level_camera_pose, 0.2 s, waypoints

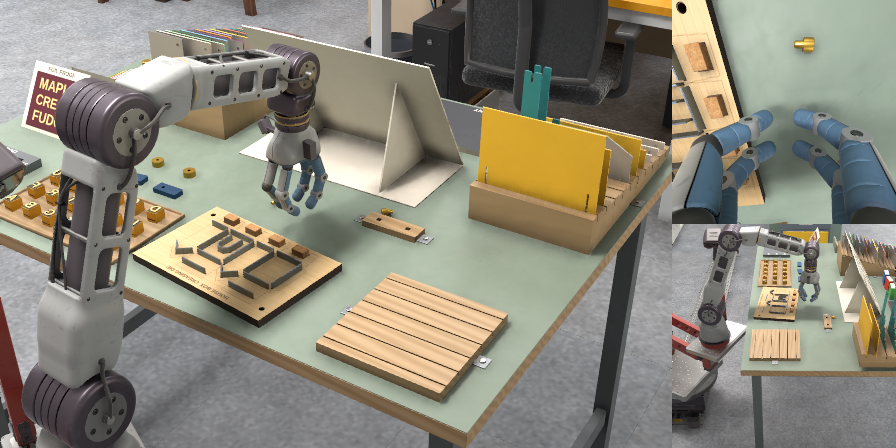R -94 865 1480, -1 100 0, 73 1 68, 19, tips 18 -18 146, 18 17 146, -18 16 146, -18 -17 146. Base. Camera 1758, -1 53 85, 100 3 0
R477716620499600500573501568019t500500500i500500500m500500500r500500500 B500500500

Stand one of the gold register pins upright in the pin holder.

R475716626499600500594501533022i500503501m500504501r500497501
